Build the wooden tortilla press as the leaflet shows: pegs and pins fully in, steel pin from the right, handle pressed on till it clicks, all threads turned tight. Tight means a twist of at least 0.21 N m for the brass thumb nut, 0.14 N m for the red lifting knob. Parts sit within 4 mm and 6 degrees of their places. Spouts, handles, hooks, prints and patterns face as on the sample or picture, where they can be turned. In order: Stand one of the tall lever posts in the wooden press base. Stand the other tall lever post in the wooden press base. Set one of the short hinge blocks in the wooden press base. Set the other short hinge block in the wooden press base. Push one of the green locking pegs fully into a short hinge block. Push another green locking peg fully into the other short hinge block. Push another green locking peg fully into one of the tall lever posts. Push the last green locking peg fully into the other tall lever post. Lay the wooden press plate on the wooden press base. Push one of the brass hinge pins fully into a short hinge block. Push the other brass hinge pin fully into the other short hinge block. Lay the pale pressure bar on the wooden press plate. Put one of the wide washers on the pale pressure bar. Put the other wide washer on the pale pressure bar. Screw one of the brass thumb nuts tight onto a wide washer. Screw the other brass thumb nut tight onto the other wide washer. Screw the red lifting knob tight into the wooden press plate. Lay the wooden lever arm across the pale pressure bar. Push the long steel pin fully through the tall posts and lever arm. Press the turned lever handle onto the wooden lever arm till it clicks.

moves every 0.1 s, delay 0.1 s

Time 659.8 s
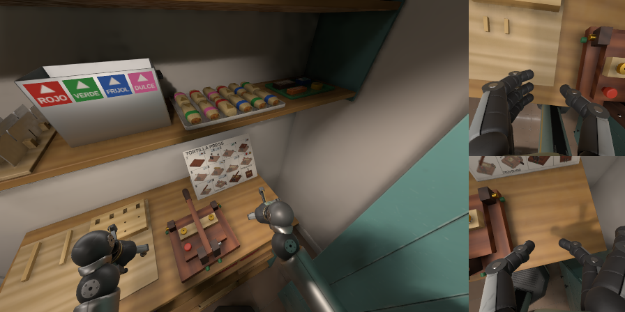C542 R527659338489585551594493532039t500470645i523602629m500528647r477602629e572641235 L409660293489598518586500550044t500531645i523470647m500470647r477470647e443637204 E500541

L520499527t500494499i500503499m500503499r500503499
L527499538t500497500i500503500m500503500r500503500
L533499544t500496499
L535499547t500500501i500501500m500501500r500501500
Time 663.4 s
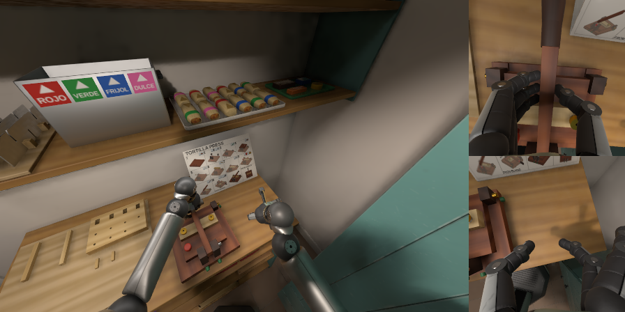C542 R527659338489585551594493532039t500470645i523602629m500528647r477602629e573641235 L448673348490598517586500550020t500520645i523482646m500483646r477483646e432639253 E500541

hold
Lt500491497i500505499m500505499r500505499
Lt500497499i500502500m500502500r500502500
Lt500501500i500499500m500499500r500499500
hold
Lt500501500
Li500499500m500499500r500499500
Lt500502500i500497500m500497500r500497500
Lt500503500
Lt500502500
hold
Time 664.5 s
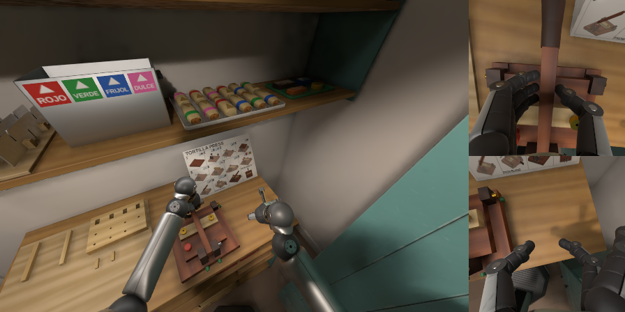C542 R527659338489585551594493532039t500470645i523602629m500528647r477602629e573641235 L448673348490598518586500550027t500523645i523479647m500479647r477479646e432639253 E500541

Lm500499500r500499500
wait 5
L500497499t500502500i500498500m500498500r500498500
L500490499t500505500i500495500m500495500r500495500
L500483499t500508500i500492500m500493500r500492500
L498476497t500506500m500494500r500494500
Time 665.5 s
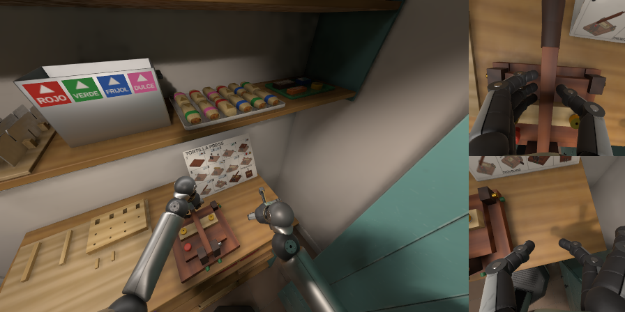C542 R527659338489585551594493532039t500470645i523602629m500528647r477602629e573641235 L448671348490598517586500550032t500525645i523476647m500476647r477476647e432639254 E500541

L495473492e502500502
L487479481e500503489
L478487468
L469494457
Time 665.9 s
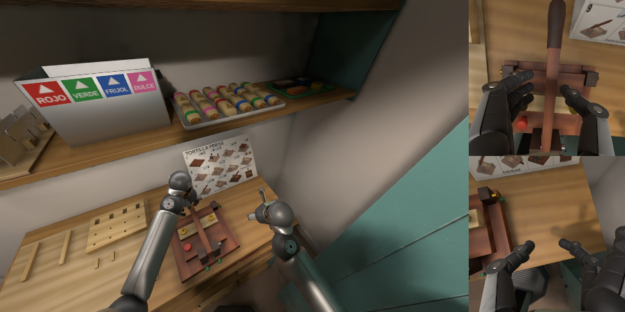C542 R527659338489585551594493532039t500470645i523602629m500528647r477602629e573641235 L445662344490598518586500550043t500531645i523470647m500470647r477470647e432639252 E500541

L465498452
L464500450
L465500450
L465499451
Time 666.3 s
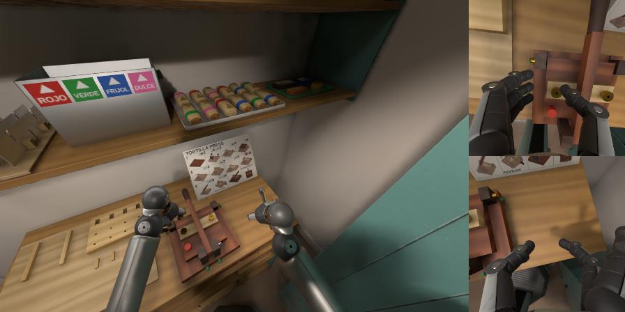C542 R527659338489585551594493532039t500470645i523602629m500528647r477602629e573641235 L431660325490598518586500550044t500531645i523470647m500470647r477470647e430641233 E500541

L465499451e515496454
L466500452e521494458
L469500455e522493465
L477499466e518494476
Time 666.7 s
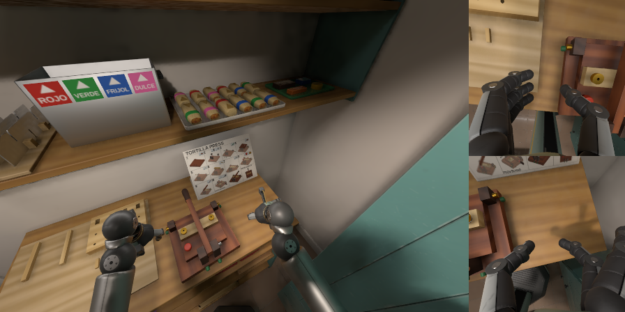C542 R527659338489585551594493532039t500470645i523602629m500528647r477602629e573641235 L416660304490598518586500550044t500531645i523470647m500470647r477470647e437640212 E500541

L485500478e512496487
L492500490e504498495
Le499499499
hold
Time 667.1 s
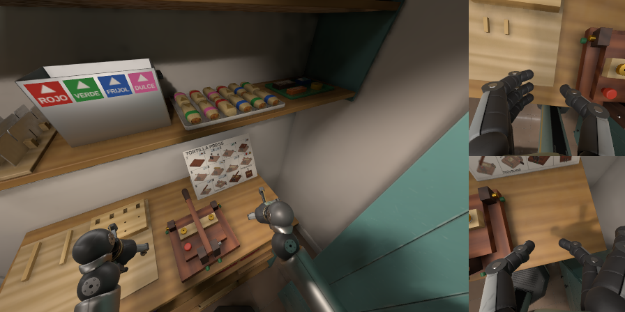C542 R527659339489585551594493532039t500470645i523602629m500528647r477602629e572641236 L408660294489598518586500550044t500531645i523470647m500470647r477470647e443638206 E500541

hold
hold
L501499498
hold
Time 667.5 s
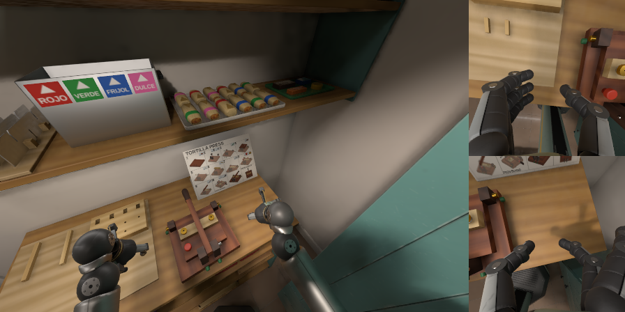C542 R527659338489585551594493532039t500470645i523602629m500528647r477602629e572641235 L408660294489598517586501550044t500531645i523470647m500470647r477470647e443638205 E500541

hold
hold
hold
hold
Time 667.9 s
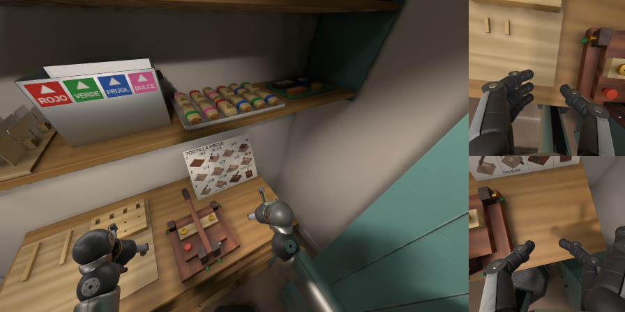C542 R527659338489585551594493532039t500470645i523602629m500528647r477602629e572641235 L408660294489598517586501550044t500531645i523470647m500470647r477470647e443638205 E500541

hold
hold
hold
hold
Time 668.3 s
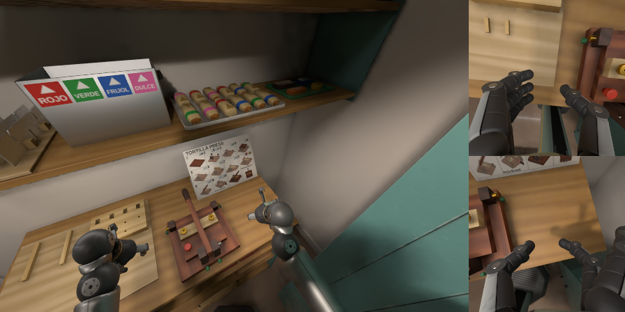C542 R527659338489585551594493532039t500470645i523602629m500528647r477602629e572641235 L408660294489598517586501550044t500531645i523470647m500470647r477470647e443638205 E500541

done
